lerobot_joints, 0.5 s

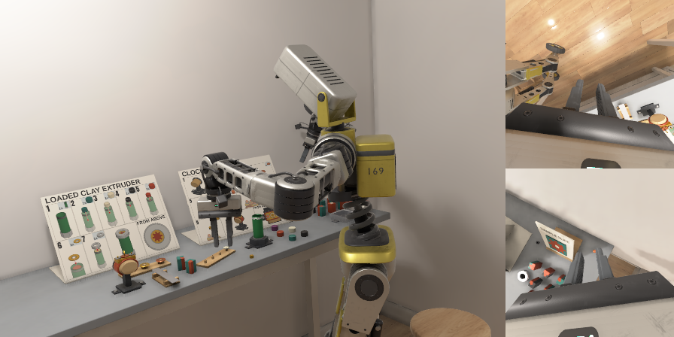R joints 135 99 -112 36 -91 84 120, 240 -792 190, 44 -4 -90, -6 -100 2, 23. L joints 74 80 -65 124 92 -99 -39, 341 331 193, 0 0 -100, 99 13 0, 25. Torso joints 465. Base. Camera -20 1566 645, 21 -96 -20, -98 -19 -8
{"right_j1.pos": 135.2, "right_j2.pos": 98.6, "right_j3.pos": -111.8, "right_j4.pos": 35.6, "right_j5.pos": -90.6, "right_j6.pos": 84.0, "right_j7.pos": 120.1, "right_grip.pos": 21, "left_j1.pos": 73.8, "left_j2.pos": 79.7, "left_j3.pos": -65.4, "left_j4.pos": 123.6, "left_j5.pos": 92.5, "left_j6.pos": -98.8, "left_j7.pos": -39.3, "left_grip.pos": 23, "t1.pos": 464.9, "forward.pos": 0.0, "left.pos": 0.0, "turn_left.pos": 0.0}

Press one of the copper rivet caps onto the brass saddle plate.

{"right_j1.pos": 134.1, "right_j2.pos": 104.2, "right_j3.pos": -120.2, "right_j4.pos": 43.0, "right_j5.pos": -87.2, "right_j6.pos": 72.8, "right_j7.pos": 133.1, "right_grip.pos": 21, "left_j1.pos": 73.8, "left_j2.pos": 79.8, "left_j3.pos": -65.4, "left_j4.pos": 123.6, "left_j5.pos": 92.5, "left_j6.pos": -98.8, "left_j7.pos": -39.3, "left_grip.pos": 23, "t1.pos": 464.6, "forward.pos": 0.0, "left.pos": 0.0, "turn_left.pos": 0.0}
